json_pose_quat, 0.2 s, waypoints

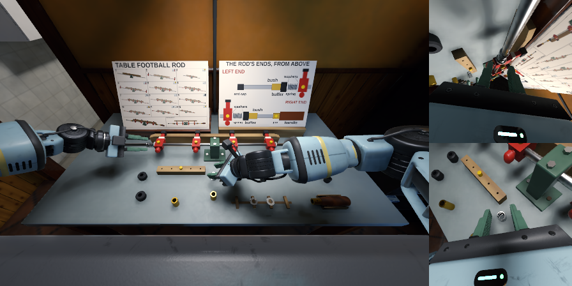R 416 1 959, 36 61 -71, 87 -50 2, 41. L 514 287 1004, 42 -71 -56, 81 1 59, 32. Base. Head 0 46. Camera 113 0 1429, 69 0 -72, 0 -100 0
{"right": {"position": [0.416, 0.001, 0.959], "rotation": [0.185, -0.799, -0.464, -0.334], "gripper": 0.041}, "left": {"position": [0.514, 0.287, 1.004], "rotation": [0.464, 0.703, 0.536, -0.058], "gripper": 0.032}, "base": [0.000, 0.000, 0.000], "head": [-0.001, 0.807]}

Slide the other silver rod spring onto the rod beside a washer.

{"right": {"position": [0.415, 0.002, 0.947]}}
